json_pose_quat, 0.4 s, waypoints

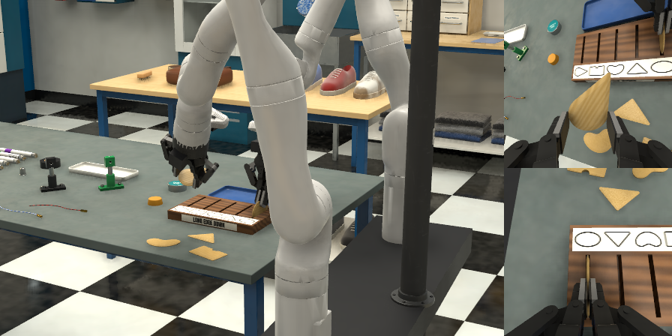R 334 -111 59, 4 50 -87, 100 -8 0, 3. L 432 66 151, 38 -50 -78, -91 -2 -42, 44. Camera -437 1580 672, 41 -87 -28, -91 -42 -1
{"right": {"position": [0.334, -0.111, 0.059], "rotation": [0.177, -0.710, -0.655, -0.190], "gripper": 0.003}, "left": {"position": [0.432, 0.066, 0.151], "rotation": [0.030, 0.634, -0.699, 0.329], "gripper": 0.044}}

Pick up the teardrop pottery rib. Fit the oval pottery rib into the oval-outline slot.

{"right": {"position": [0.334, -0.111, 0.058], "gripper": 0.015}, "left": {"position": [0.432, 0.065, 0.151], "rotation": [0.029, 0.634, -0.700, 0.328], "gripper": 0.040}}
